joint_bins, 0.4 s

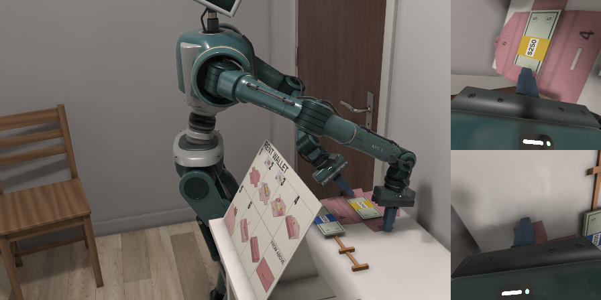R joints 76 41 -112 55 93 -70 -87, 508 -411 15, -16 -14 -98, -96 -20 19, 0. L joints 59 -16 -107 66 -160 60 31, 443 -215 29, 62 -28 -74, -79 -29 -55, 0. Torso joints 443. Base. Camera 66 -1637 828, -1 92 -40, 100 -1 -6

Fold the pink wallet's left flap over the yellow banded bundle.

130 129 128 131 127 126 130 0 128 128 128 128 128 128 128 0 128 128 128 128
